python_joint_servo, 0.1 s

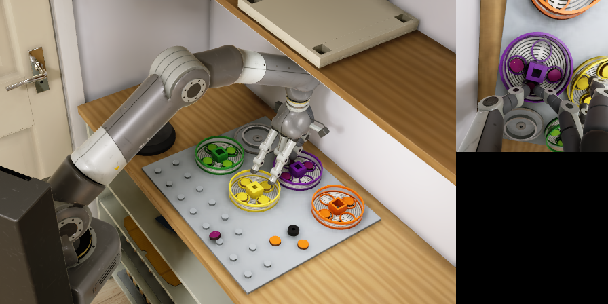R joints 35 45 7 72 -27 76 151, 637 -335 46, -1 1 -100, -95 32 1, 6, tips 0 -16 176, 30 111 168, 0 13 179, -30 111 168. Torso joints 694. Base. Camera -702 -698 1283, 69 28 -67, 41 -91 4
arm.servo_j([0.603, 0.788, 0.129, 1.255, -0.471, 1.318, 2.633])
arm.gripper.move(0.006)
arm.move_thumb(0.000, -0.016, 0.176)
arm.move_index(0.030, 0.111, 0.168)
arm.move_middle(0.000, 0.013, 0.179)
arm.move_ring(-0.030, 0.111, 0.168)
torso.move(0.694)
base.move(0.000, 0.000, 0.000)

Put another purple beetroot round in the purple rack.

arm.servo_j([0.602, 0.792, 0.128, 1.256, -0.468, 1.309, 2.636])
arm.gripper.move(0.000)
arm.move_index(0.030, 0.117, 0.163)
arm.move_middle(0.000, 0.012, 0.177)
arm.move_ring(-0.030, 0.118, 0.163)
